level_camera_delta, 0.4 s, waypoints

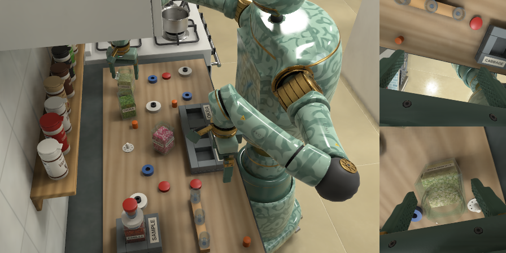R -260 940 1211, 0 100 0, -100 0 9, 82. L 85 797 652, 1 100 0, -18 0 98, 110. Base. Camera 1037, 0 71 70, 100 0 0

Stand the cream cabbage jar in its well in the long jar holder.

R500500501500500500460 L500500500 B500500500
